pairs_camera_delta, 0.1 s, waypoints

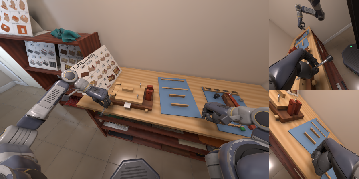R 365 149 472, 0 70 71, -9 -71 70, 0, tips 21 44 80, 17 48 124, 6 44 75, -10 40 66, -22 38 59. L -179 98 549, 17 71 69, -97 -1 25, 3, tips 15 -38 124, 24 -56 126, 7 -56 126, -10 -43 56, -22 -42 51. Base. Camera 574, 0 -70 -72

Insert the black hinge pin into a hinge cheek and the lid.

R: position x=+1 y=+0 z=+1 rotation rx=-0.2 ry=+0.0 rz=+0.0 thumb thumb_x=+0 thumb_y=-1 thumb_z=+0 index index_x=+0 index_y=+0 index_z=+0 middle middle_x=+0 middle_y=+0 middle_z=-1 ring ring_x=+0 ring_y=-1 ring_z=+0 little little_x=+0 little_y=+0 little_z=+0 | L: position x=-14 y=+20 z=+17 rotation rx=-0.2 ry=+0.6 rz=+1.4 grip=-3 thumb thumb_x=+1 thumb_y=-13 thumb_z=-4 index index_x=-2 index_y=+6 index_z=-3 middle middle_x=-1 middle_y=+6 middle_z=-3 ring ring_x=+0 ring_y=+0 ring_z=+0 little little_x=+1 little_y=+1 little_z=+1 | base forward=+0 left=+0 turn_left=+0.0
